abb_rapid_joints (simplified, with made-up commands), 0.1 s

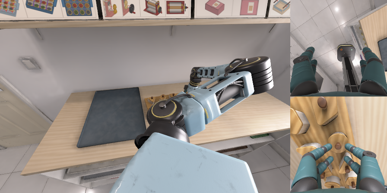R joints 67 143 -108 84 -65 62 7, -43 -686 75, 1 0 -100, -24 97 0, 30, tips 19 -23 131, 19 23 131, -19 22 131, -19 -22 131. L joints 120 31 -106 70 -66 98 -53, 545 190 312, 0 0 -100, 0 -100 0, 112, tips 19 66 131, 19 -66 131, -19 -66 131, -19 66 131. Torso joints 731. Base. Head -70 42. Camera 80 -81 578, 25 -70 -67, -94 -34 0
T_ROB_R: MoveAbsJ [67.4,143.4,-108.3,84.0,-65.4,61.7,7.5], v10, fine, tool0;
T_ROB_R: g_MoveTo 29.6;
T_ROB_R: Set_thumb [18.7,-23.1,131.1];
T_ROB_R: Set_index [18.6,22.7,131.1];
T_ROB_R: Set_middle [-18.6,21.7,131.1];
T_ROB_R: Set_ring [-18.6,-21.5,131.1];
T_ROB_L: MoveAbsJ [119.9,30.5,-106.4,69.7,-65.9,98.4,-52.7], v10, fine, tool0;
T_ROB_L: g_MoveTo 111.7;
T_ROB_L: Set_thumb [18.6,66.1,131.0];
T_ROB_L: Set_index [18.6,-66.1,131.0];
T_ROB_L: Set_middle [-18.6,-66.1,131.0];
T_ROB_L: Set_ring [-18.6,66.1,131.0];
Set_torso [731.0];
Set_base [0.0,0.0,0.0];
Set_head [-70.2,42.0];

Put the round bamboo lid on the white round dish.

T_ROB_R: MoveAbsJ [64.2,146.5,-102.1,85.2,-64.0,66.8,7.1], v300, fine, tool0;
T_ROB_R: g_MoveTo 29.3;
T_ROB_R: Set_thumb [18.7,-22.8,131.0];
T_ROB_R: Set_index [18.6,22.6,131.2];
T_ROB_R: Set_middle [-18.6,22.6,131.2];
T_ROB_R: Set_ring [-18.6,-21.6,131.3];
T_ROB_L: MoveAbsJ [119.9,30.6,-106.4,69.7,-65.9,98.5,-52.7], v10, fine, tool0;
